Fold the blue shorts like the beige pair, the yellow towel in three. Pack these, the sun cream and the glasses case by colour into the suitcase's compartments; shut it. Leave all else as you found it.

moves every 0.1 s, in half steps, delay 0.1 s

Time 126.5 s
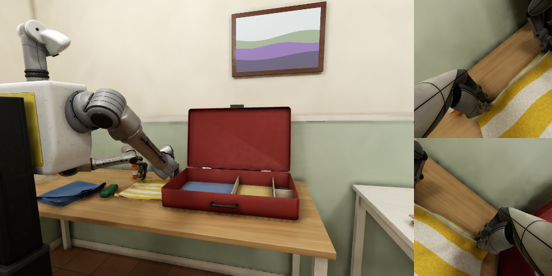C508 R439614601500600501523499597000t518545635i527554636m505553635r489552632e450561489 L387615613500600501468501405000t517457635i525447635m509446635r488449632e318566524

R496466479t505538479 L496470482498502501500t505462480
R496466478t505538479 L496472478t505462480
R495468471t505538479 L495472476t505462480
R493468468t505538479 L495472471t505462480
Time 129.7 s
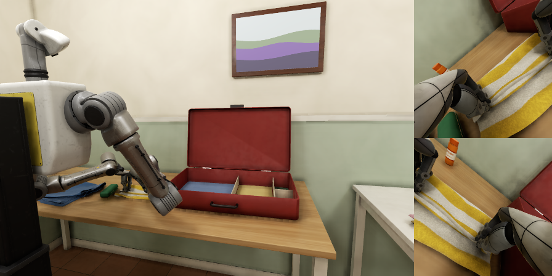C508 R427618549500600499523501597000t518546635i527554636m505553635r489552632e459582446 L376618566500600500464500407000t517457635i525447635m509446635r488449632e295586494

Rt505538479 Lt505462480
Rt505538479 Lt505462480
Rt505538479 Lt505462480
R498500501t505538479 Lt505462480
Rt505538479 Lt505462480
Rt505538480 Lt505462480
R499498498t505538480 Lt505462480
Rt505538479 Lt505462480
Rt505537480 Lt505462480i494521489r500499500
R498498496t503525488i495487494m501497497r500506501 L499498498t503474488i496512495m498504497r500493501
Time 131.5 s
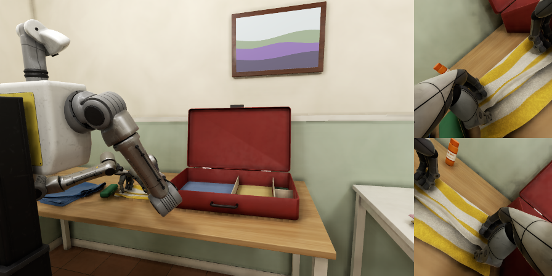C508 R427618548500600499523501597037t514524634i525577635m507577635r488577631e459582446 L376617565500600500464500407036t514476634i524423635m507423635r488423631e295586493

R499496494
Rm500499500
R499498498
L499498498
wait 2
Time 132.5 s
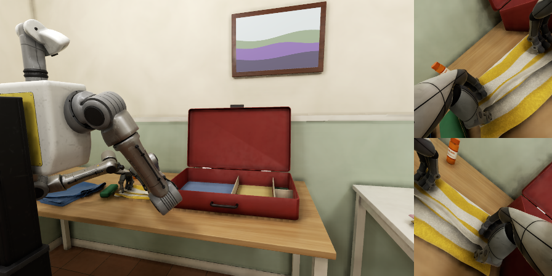C508 R426617548498600493523508597036t514524634i525577635m507576635r488577631e459582447 L376617564497600493464493407036t514475634i524423635m507423635r488423631e297585495

R496496506480500505500 L504496500481500507500
R496496502487500502500 L501494497487500504500
R496496493494500501500 L497496490
R495496485 L495498485498500501500
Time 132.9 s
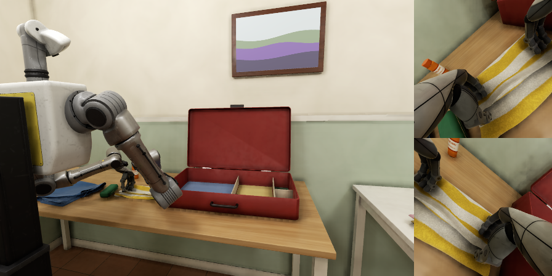C508 R426617549495598481523520595036t514524634i525577635m507576635r488577631e458580455 L377617564493598481465480409036t514475634i524423635m507423635r488423631e301583501

R494498479 L494498479
R493498472 L491498473
R492498470 L492498470
R492498470 L492500470
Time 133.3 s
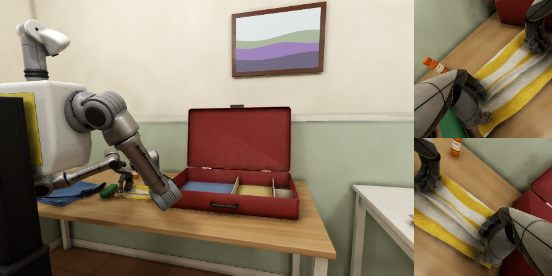C508 R424617545495598480523520595036t514524634i525577635m507576635r488577631e458581452 L376616559493598481465480409036t514475634i524423635m507423635r488423631e299584499

R492498470 L493498472
R493498472 L492496475
R493496477 L492496475
R493496477 L492496475
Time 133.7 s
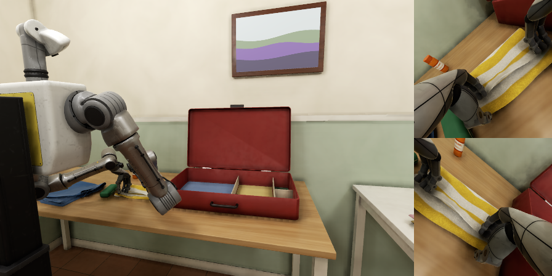C508 R423616540495598481523520595036t514524634i525577635m507576635r488577631e458582448 L374616555493598482465480409036t514475634i524423635m507423635r488423631e297585495

R493494477 L494494479
R494494479e507500492 L494494479
R495494480 L495494480
R496494482 L496494482
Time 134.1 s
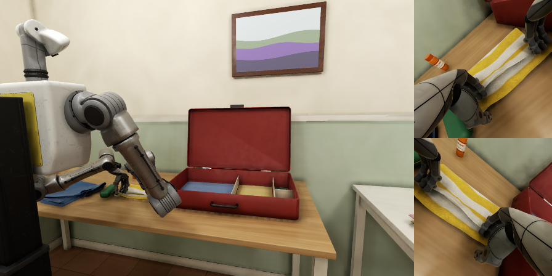C508 R421616535495598480523520595036t514524634i525577635m507576635r488577631e458583445 L373615550493598481465480409036t514475634i524423635m507423635r488423631e296587492

R494494483 L495494485
R495494485 L495494485
R495496489 L496496487
hold
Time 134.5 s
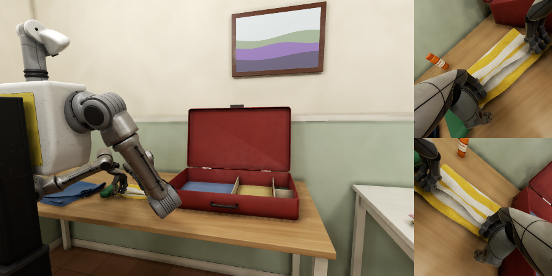C508 R421615532495598480523520595036t514524634i525577635m507576635r488577631e458583443 L372614547493598481465480409036t514475634i524423635m507423635r488423631e295587490

R499498498
hold
hold
R499496503500498500500 L502496504500502500500
R499492512500494500500 L506492508500506500500
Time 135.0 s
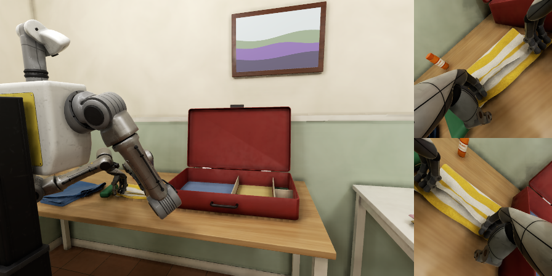C508 R421615532495598480523521595036t514524634i525577635m507576635r488577631e458583443 L372614546493598481465480409036t514475634i524423635m507423635r488423631e295587490

R500490522500490500500 L513490516498508501500
R499488530500488500500 L515490521498510501500
R499490534500488500500 L519492529500512500500
R498492537500486500500 L520494530500514500500
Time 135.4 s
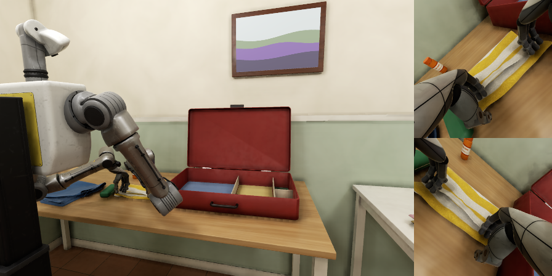C508 R421614535496598480518521596036t514524634i525577635m507576635r488577631e459582447 L374613549491598481461479410036t514475634i524423635m507423635r488423631e297586494

R497498539500482500500 L521496534499514498500
R499502543500482500500 L523500538499514498500
R501506538502484499500 L520508535502512499500
R500510527502490499500 L515512526502510499500
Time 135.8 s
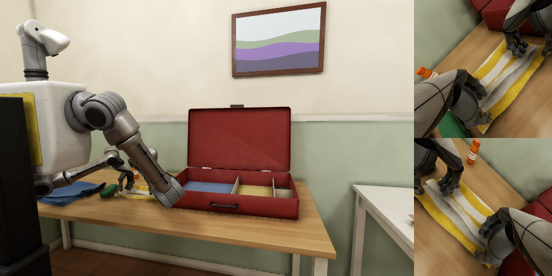C508 R421613544499598478506522597036t514524634i525577635m507576635r488577631e461579455 L379613557489598481451478416036t514475634i524423635m507423635r488423631e300583501

R500516513501494502500 L507516514
R500518504501498502500 L501518506
R500514500 L500514500
R499506498
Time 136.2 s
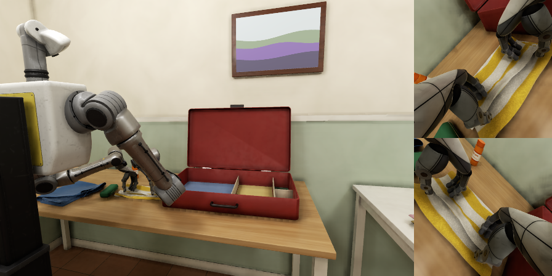C508 R421616548500598479500521598036t514524634i525577635m507576635r488577631e461578457 L381616561488598482447478418036t514475634i524423635m507423635r488423631e301582503

L499500498
hold
hold
R497498495 L497498495
R496498488 L496498488
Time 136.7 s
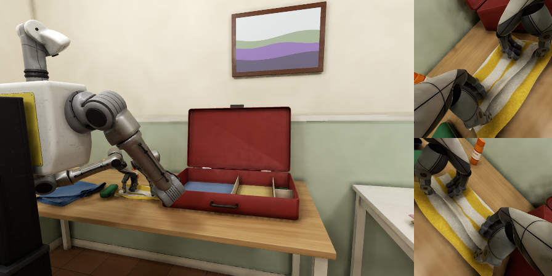C508 R421617548500598479500521598036t514524634i525577635m507576635r488577631e461578457 L381617561489598482447479418036t514475634i524423635m507423635r488423631e301582503

R495498485 L495498485
R494500483 L496498484
R494500483 L496498482
R496498482 L496500482
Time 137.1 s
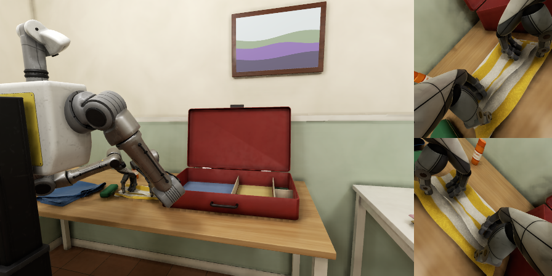C508 R420617546499598479501521598036t514524634i525577635m507576635r488577631e461579455 L380617559489598482447479418036t514475634i524423635m507423635r488423631e300583501

R496498482 L494500483
R496498482 L494498483
R495500485 L495498485502500499500e489500496
R496498487502500499500 L496498487
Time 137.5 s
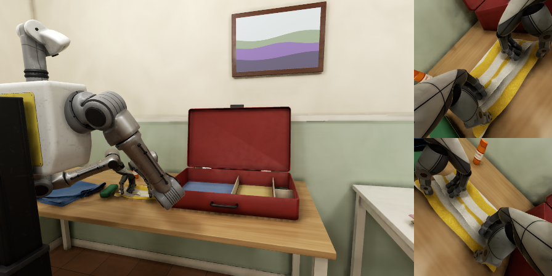C508 R419617543500598479501521598036t514524634i525577635m507576635r488577631e461579452 L379617555489598482447479418036t514475634i524423635m507423635r488423631e299584499

hold
hold
hold
hold
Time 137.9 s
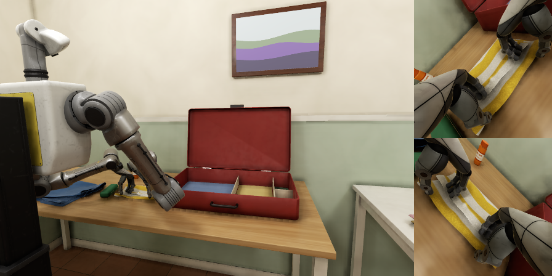C508 R419617541500598480501520598036t514524634i525577635m507576635r488577631e461580451 L379617554489598483447480417036t514475634i524423635m507423635r488423631e297584499

R501492502502500499500t500503500i500497500m500497500r500497500 L501492502502500499500t501497500i500501500m500502500r500503500
R502484508506502499500t501506500i500494500m500494500r500493500 L501484506505498497500t501493500i500505500m500506500r500507500
R504478513509502500500t501509500i500491500m500491500r500490500 L504478512509498496500t502491500i500508500m500509500r500510500
R504480518512502501500t501509500i500495500m500495500r500495500 L504480518510498493500t501496500i500510500m500509500r500505500
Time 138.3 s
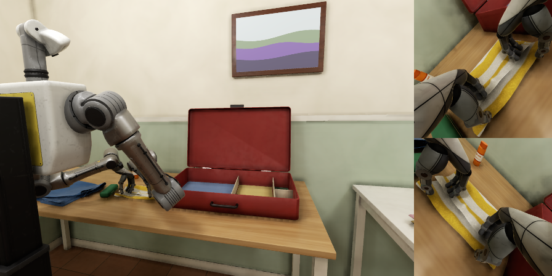C508 R419616542500598481501519598030t515527634i525574635m506573635r489574631e461580451 L379616555490598484448481417031t515472634i524425635m507425635r488426631e297584499

R508486525515502499500t501503500i500495500m500495500r500495500 L507486523513498491500t500497500i500504500m500505500r500505500
R508494530518504500500t500503500i500497500 L510496529515496490500t500498500i500504500m500503500
R510500533520504499500t500506498i499495499m500498499 L511502530518496491500t500497500
R510504533520502499500t500499500i500499500m500499500 L511504530516498492500i500501500
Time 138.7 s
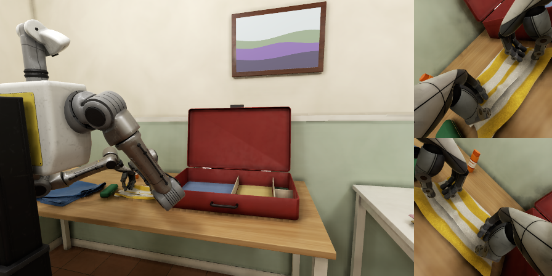C508 R421613548500600491503509600016t516534634i525567635m506566635r489567631e461580451 L381613560496600493449491415017t516467634i524433635m507434635r488433631e297584499

R506508526t500501500i500499500e501498502 L509508522513500494500t501490497i500505498m500504499
R504514516506500499500t500508498i499495499m500497500e502498504 L505512515t500499500i501500500m499500500
R502518508t500499500i500500501m500500501 L501518506t500495499i500502500m500501500
R501518502t500498501i500502500m500501500 L499518503t499504502i500497502m500498501
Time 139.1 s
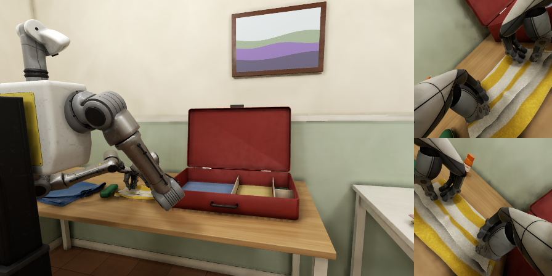C508 R422615554500600500504500600010t517538633i525563635m506565635r489566631e461580451 L383615566500600501449500414007t517460633i525437634m507437635r488434631e297584498

R500512500 L500512500t500499500i499500500m500501500
R499504498i500501500 Lt499503501i500499500m500499500
hold
hold
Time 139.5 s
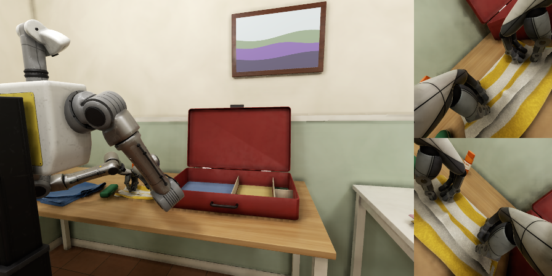C508 R423618555501600500504500600013t516536634i525565635m506566635r489566631e460580451 L384618566500600501449501414011t516462634i524436635m506435635r488434631e297584498

hold
R499500498 L499500498
L499502498
L499504498
R499500498
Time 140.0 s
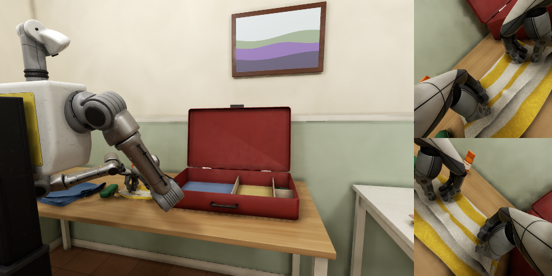C508 R423618555501600500504500600013t516536634i525565636m506566635r489566631e460580451 L384619566500600501449501414012t516464634i525435635m507435635r488434631e297584498

L499502498
L499502498
L499504498
R499500498 L499504498
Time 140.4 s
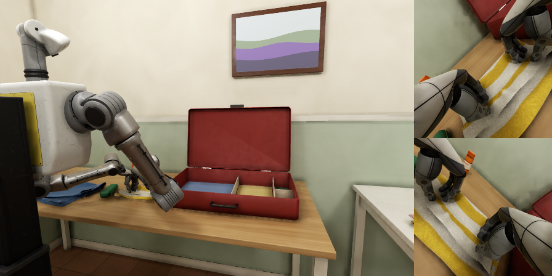C508 R423619555501600500504500600013t516536634i525565636m506566635r489566631e460580450 L384619566500600501449501414012t516464634i525435635m507435635r488434631e297584497

hold
Lt500501500
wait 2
R499500498t499496500i500504500m500503500r500504500 L498502496t499505500i500496500m500496500r500496500
R498500496t499493500i500507500m500507500r500507500 L497502495t498509500i500491500m500493500r500493500
R498500492t498490500i500510500m500510500r500510500 L495502494t498515500i500489500m500490500r500490500
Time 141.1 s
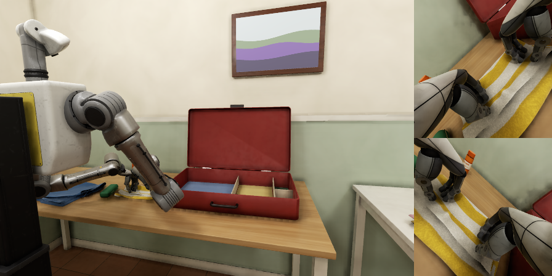C508 R423619555501600500504500600014t516535634i525566635m506566635r489567631e460580450 L384619566500600501449501414014t516464634i525435635m507434635r488433631e297584497

R499500489t498487500i500511500m500511500r500510500 L494502492t497519500i500486501m500489501r500489500
R500500491t498484499i500511500m500511500r500511500 L494502492t497521499i500484500m500489500r500489500
R499500494t498484499i500509500m500508500r500509500 L496502491t497520499i500485499m500490500r500492500
R499500494t498488499i500505500 L496502491t497517499i500488499m500491500
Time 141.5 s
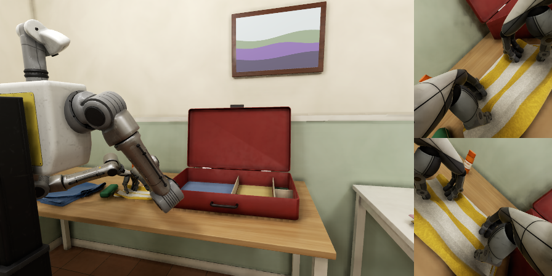C508 R423619553501600500504500600041t514522634i525579635m507579635r488579631e460581449 L383619565500600501449501414041t514478633i525420635m507422635r488420631e297585496

R498498492t500498500 L496502493
R500500491t501504501 L495502494t500492501i500506501m500502500r500502500
R500500491i500499500r500499500 L495502494t502472498i499517499m500509499r500505500
R500500491t500507500i500496500m500499500r500495500 L494502492t504459493i499525497m500513498
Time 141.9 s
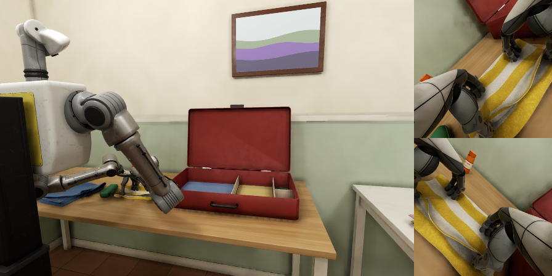C508 R422619552501600500504499600054t513514633i525584635m507584635r488585631e460581448 L382620564500600501449501414064t512492633i525410635m507415635r488416631e296585495

R498502492t501510499i500493499m500497500r500493500 L496504491t503465491i499522496m500511497
R498502492t500508499r500494500 L496502491t500483496i499514498m500510499r500505500
R500502491t500504500m500497500r500495500 L496500493t498501502i500505500m500507500r500508500
Rm500497500r500496500 L496500496t497510504i500501501m500505501r500510500
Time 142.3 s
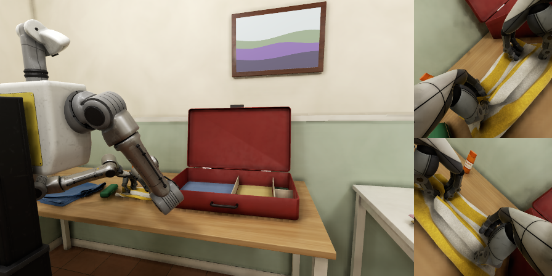C508 R422620551501600501504499600041t514523633i525579635m507582635r488578631e460581447 L382620563500600501449501414005t519452627i524433632m507429632r488422631e295586494

R500500496t499499500i500499500 Lt497510504i500500501m500504501r500510500
Rr500498500 L496500497t498508503i500500501r500508500
Rm500498500r500498500 Lt498506502i500499501m500501501
Rt500499500 Lm500501501r500503500
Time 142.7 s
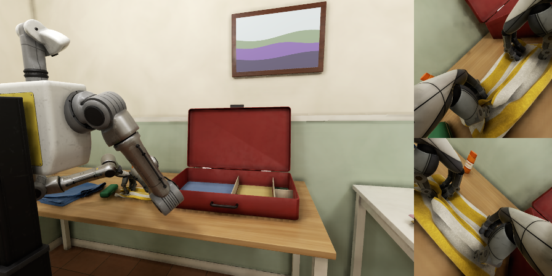C508 R422620550501600501504499600039t514523633i525578635m507580635r489574631e460582446 L381620562500600501449501414013t516463632i524433634m507435634r488434632e295586494

R501500497 Lt499503501r500502500
Rt500499500 Lt499503501i501499501
Lr500501500
Rt500499500 Lr500501500
hold
Lr500501500
R499498498i500500501 L499500498
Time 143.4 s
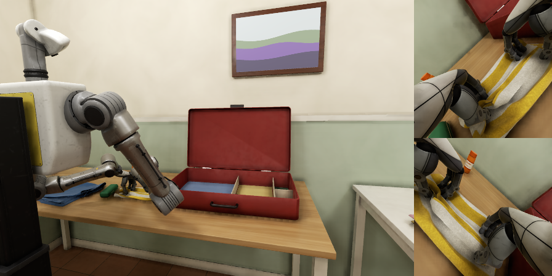C508 R422620550501600501504499600040t514522633i525578635m507579635r489573631e460582446 L381620562500600501449501414018t516468633i525433635m507436635r488438632e295586494

R499492498t500499501 L499494498
R499484498 L499488498
R500478500 L499480498
R499476498t500498500i500504500m500505501r500511500 L499474498r500501500
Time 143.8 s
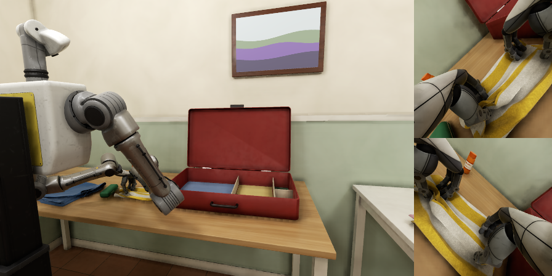C508 R422618550501600500504499600041t514521634i525578636m507578635r489573631e461581446 L381619562500600501449501414019t515469634i525432635m507436635r488439632e295586494

R499474498t499497500i500506500m500506501r500512500 L499472498
R500472496500502500500m500505500 L496472497500498500500
R502472495 L492472497500496500500
R502472490500504500500 L488472495500496500500t500502501i500495501m500492501r500491499
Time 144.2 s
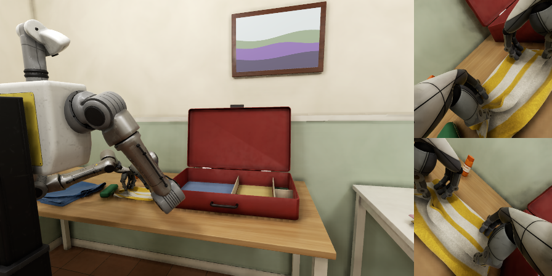C508 R423613550500600501505499600049t513518634i525584636m507584635r488585631e461581447 L381613562500600501450501413019t515469634i525432635m507436635r488440632e295585495

R504472489500506500500 L486474494500494500500t499506500i500492500m500488500r500485500
R503474487500508500500 L481476494498494501500t499509500i500489500m500486500r500488500
R504476485500508500500 L479476493498492501500t498510500i500489500m500488500r500485500
R504480485500506500500 L479478493500492500500t499508500i500491500m500491500r500488500
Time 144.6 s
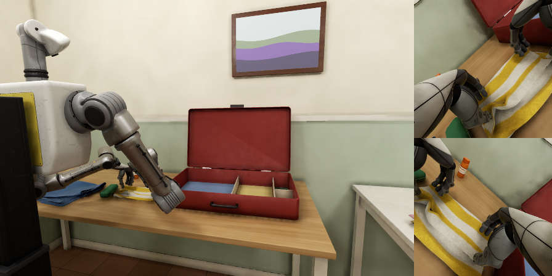C508 R423608548500600501508499600050t513518634i525584636m507584635r488585631e461581447 L378609561500600500453501412034t515474634i525424635m507424635r488427631e294585495

R505482484498506501500 L479482490500492500500
R504484485498506501500 L480486492498494501500i500498500r500497500
R503488487500506500500 L483488493498494501500
R501492493500504500500 L488492495
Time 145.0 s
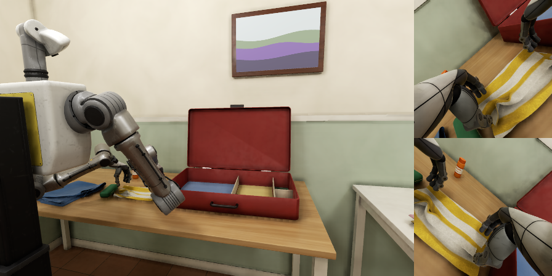C508 R424604544500600500514500599050t513518634i525584636m507584635r488585631e461581446 L374605560500600500458500409050t513482634i525416635m507416635r488415631e293586494

hold
hold
L500498500
hold
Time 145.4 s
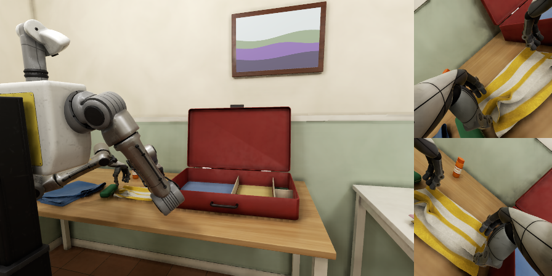C508 R425604544500600500515500599050t513518634i525584636m507584635r488585631e461581445 L372604559500600500459500409050t513482634i525416635m507415635r488415631e292586493

hold
hold
L500498500
hold
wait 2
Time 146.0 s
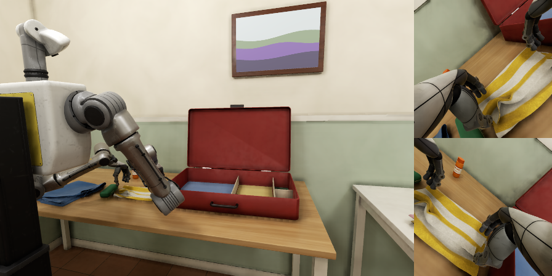C508 R425604544500600500515500599050t513518634i525584636m507584635r488585631e461581445 L373604560500600500459500409050t513482634i525416635m507415635r488415631e293586494

L512504501491504504500
L527510504480510510500
L538518508473514513500
L538524508473514513500
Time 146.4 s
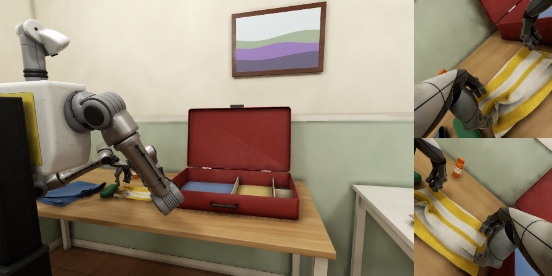C508 R424604544500600500515500599050t513518634i525584636m507584635r488585631e461581445 L374605560498600495457495410050t513482634i525416635m507415635r488415631e296584497

L527530504480510510500
L513534500489506505500
L504534498
L499530498e495500498
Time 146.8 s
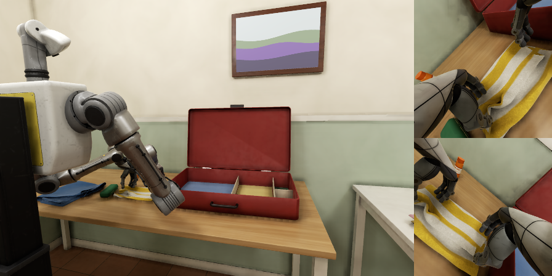C508 R425604544500600500515500599050t513518634i525584636m507584635r488585631e461581445 L381612561488597479451476416050t513482634i525416635m507415635r488415631e303581504

L497518499
hold
L499500498
hold
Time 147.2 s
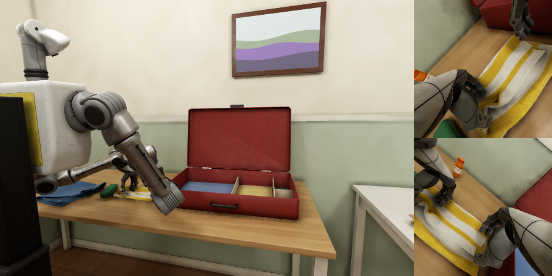C508 R425604544500600500515500599050t513518634i525584636m507584635r488585631e461581445 L381616561488597479451476416050t513482634i525416635m507415635r488415631e303581503

hold
hold
L496498491
L491498487
L488498481
